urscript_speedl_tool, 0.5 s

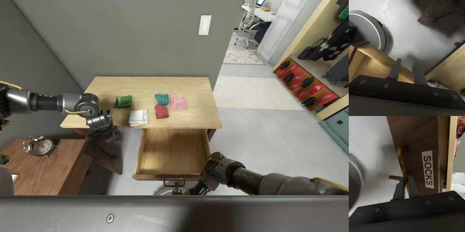R 14 778 93, 0 57 82, 0 -82 57, 10. L -335 625 306, 0 100 1, -43 -1 90, 31. Base. Head 0 52. Camera 1464, 0 79 61, 100 0 0

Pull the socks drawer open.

speedl(in_tool([0.000, -0.011, -0.012, 0.00, 0.00, 0.00]), a=5) # right
rq_move(255) # right
speedl(in_tool([0.000, 0.000, 0.000, 0.00, 0.00, 0.00]), a=5) # left
rq_move(183) # left
set_base([0.000, 0.000, 0.000])
set_head([0.00, 0.00])
